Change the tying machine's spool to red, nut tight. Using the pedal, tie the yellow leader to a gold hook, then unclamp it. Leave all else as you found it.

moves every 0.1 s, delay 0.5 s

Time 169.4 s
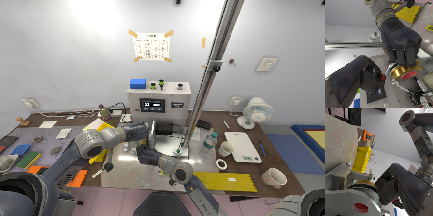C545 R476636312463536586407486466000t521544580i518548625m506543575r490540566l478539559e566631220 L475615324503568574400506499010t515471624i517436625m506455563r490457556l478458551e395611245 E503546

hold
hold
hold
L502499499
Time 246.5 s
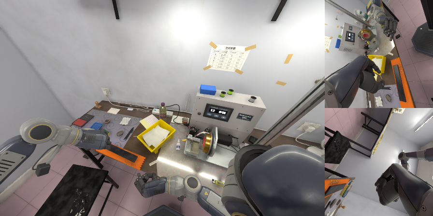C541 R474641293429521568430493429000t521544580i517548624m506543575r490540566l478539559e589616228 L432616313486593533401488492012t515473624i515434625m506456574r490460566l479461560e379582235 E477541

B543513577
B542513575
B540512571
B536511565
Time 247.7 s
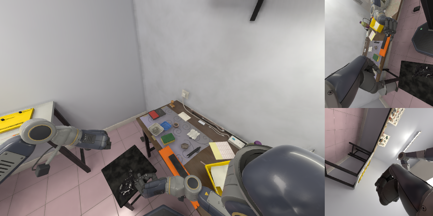C541 R475641292429521568430493429000t521544580i517548624m506543575r490540566l478539559e589615228 L433616313486594533401488492012t515473624i515434625m506456574r490460566l479461560e379582233 E477541

hold
hold
hold
hold
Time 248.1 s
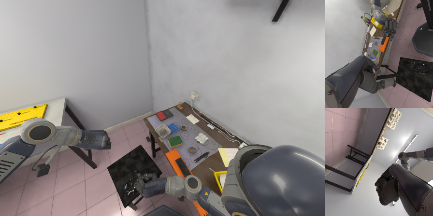C541 R475641292429521568430493429000t521544580i517548624m506543575r490540566l478539559e589615230 L433616313487594533401488492012t515473624i515434625m506456574r490460566l479461560e378582232 E477541

hold
hold
hold
hold
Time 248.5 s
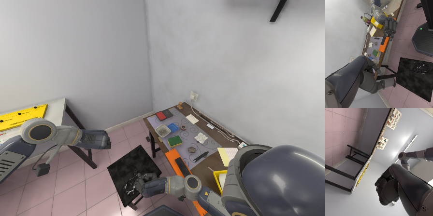C541 R474641293429521568430493429000t521544580i517548624m506543575r490540566l478539559e588615231 L432616313486594533401488492012t515473624i515434625m506456574r490460566l479461560e377582233 E477541

Rt500500504i499505502
Rt499496522i498521504
Rt496476540i497541503
Rt495452537i499547499
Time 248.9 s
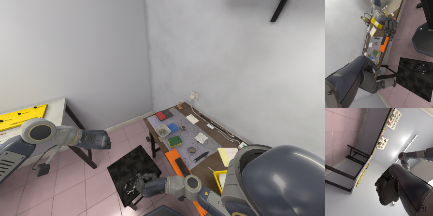C541 R474641293429521568430493429000t521544580i517548624m506543575r490540566l478539559e588615231 L432616313486594533401488492012t515473624i515434625m506456574r490460566l479461560e378582233 E477541

Rt496450519i500539495l501500500
Rt498470503
Rt499487498
Rt499494499i500503499
hold
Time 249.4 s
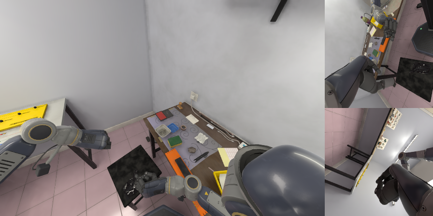C541 R474641293429521568430493429001t520539604i515567629m506543575r490540566l478539559e588615231 L432616313486594533401488492012t515473624i515434625m506456574r490460566l479461560e378582233 E477541

hold
hold
R501498504500502501500
R501495513500506502500
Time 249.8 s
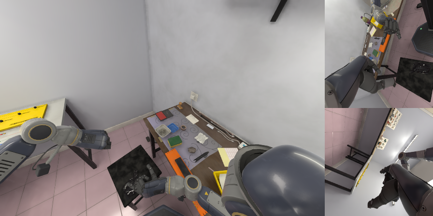C541 R474641293429521568430493429068t515491623i515604624m506543575r490540566l479539559e588615231 L432616313486594533401488492012t515473624i515434625m506456574r490460566l479461560e378582233 E477541

R501492523499510504500e494505501
R504490532498515506500e492507501
R508488542497519507500e488508500
R513487550496523508500e484510500
R520489555495526508500e482511500
R527492558492529508500e480513501
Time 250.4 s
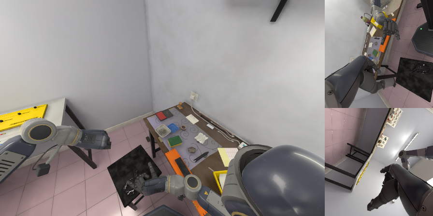C541 R474640295432520570427492432072t515488623i515605624m506543575r490540566l479539559e587616231 L432616313486594533401488492012t515473624i515434625m506456574r490460566l479461560e378582233 E477541

R534496559489531509500e477513503
R540502556486532509500e475514504
R544510550483531509500e474514506
R544516542480529509500e473514508
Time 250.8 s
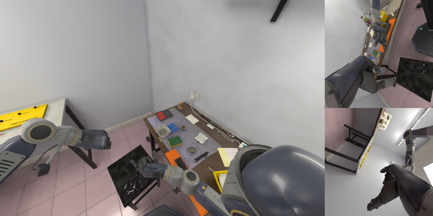C541 R478635314452518586413481455072t515488623i515605624m506543575r490540566l479539559e582620231 L432616313486594533401488492012t515473624i515434625m506456574r490460566l479461560e378582233 E477541

R540522532476526509500e473513511
R534525522474522510500e473512514
R525526514473517511500e475511516
R515524506473512512500e477510518
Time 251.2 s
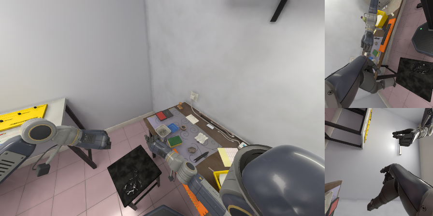C541 R493634341491530595406466502072t515488623i515605624m506543575r490540566l479539559e573625233 L432616313486594533401488492012t515473624i515434625m506456574r490460566l479461560e378582233 E477541

R505519500474507513500e478509520
R496513495476502514500e481508521
R490506492478497514500e483506521
R486499491481494514500
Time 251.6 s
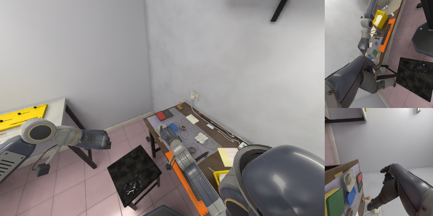C541 R511644355519562576421463550072t515488623i515605624m506543575r490540566l479539559e562631237 L432616313486594533401488492012t515473624i515434625m506456574r490460566l479461560e378582233 E477541

R485492490484492514500
R485488490487490513500
R487485490490490512500
R490485491493490510500
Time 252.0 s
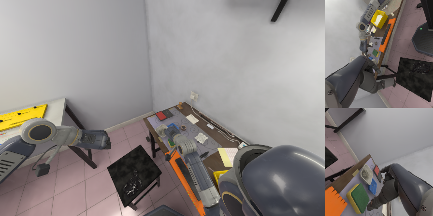C541 R514654355511589544434474571072t515488623i515605624m506543575r490540566l479539559e552635245 L432616313486594533401488492012t515473624i515434625m506456574r490460566l479461560e378582233 E477541

R492486492495491508500
R494488494497493506500
R497492495498495504500
R499496497
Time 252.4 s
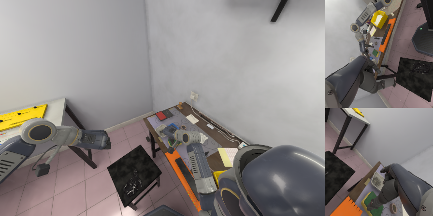C541 R506652350489597520430478568072t515488623i515605624m506543575r490540566l479539559e547636254 L432616313486594533401488492012t515473624i515434625m506456574r490460566l479461560e378582233 E477541

R500498499
R500499499500500501500
hold
R501500500500500500500
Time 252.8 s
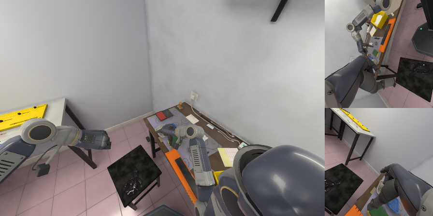C541 R502646346475596510425474560072t515488623i515605624m506543575r490540566l479539559e544637259 L432616313486594533401488492012t515473624i515434625m506456574r490460566l479461560e378582233 E477541

R502500501t500510502i500495502 L499498499501498499500
R505502506499500499500t500516502i500489502 L494495497503493495500
R507504511498500498500t500515501i500489501 L489493495505488491500
R509504516498500497500t500510500i500488500 L486492494506486489500
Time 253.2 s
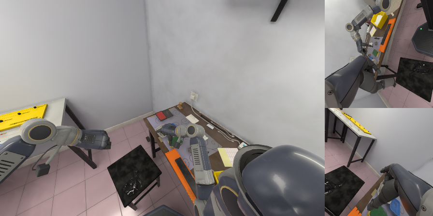C541 R501645346473596508424473559072t515488623i515605624m506543575r490540566l479539559e544637260 L432616313486594533401488492012t515473624i515434625m506456574r490460566l479461560e378582233 E477541

R511505519498500497500t500509499i500490499 L486492494506487489500
R513506522498500497500t500511500i500489500 L487492495506487490500
R513507522498500497500t500512500i500488500e499497525 L488492495506486490500e509516471
R513507522498500497500t500511500i500488500 L488492495506486490500e510516471
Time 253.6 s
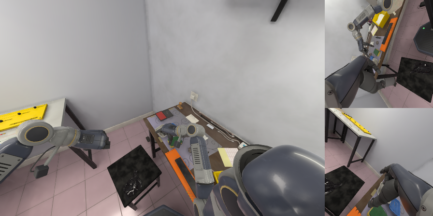C541 R502646347473596507424474559060t515497625i515600625m506543575r490540566l479539559e543637261 L431615312488593534401492487012t515473624i515434625m506456574r490460566l479461560e378584229 E477541

R513507522498500496500t500509500i500488500 L488492494506486490500
R512506522498500496500t500508500i500488500 L487492494506486490500
R513506522497500497500t500509500i500488500 L487492494506487489500
R513507522497500497500t500511500i500490500 L487492495506487489500
